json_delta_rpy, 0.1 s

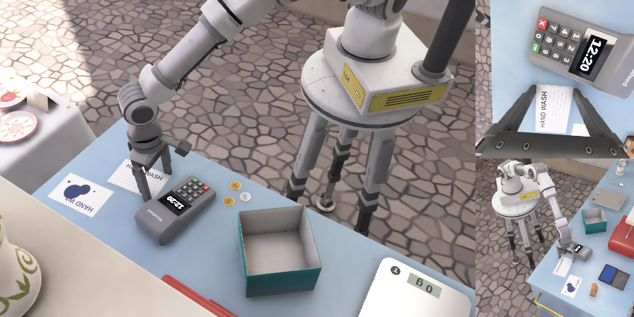R 593 213 862, 0 0 -100, 61 79 0, 76. Camera 540 786 1593, -15 -63 -76, -97 23 0

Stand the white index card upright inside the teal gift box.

{"arm": {"position": {"x": 0.3, "y": 0.7, "z": 10.9}, "rotation": {"roll": 0.6, "pitch": 0.4, "yaw": -0.5}, "grip": 0.92}}
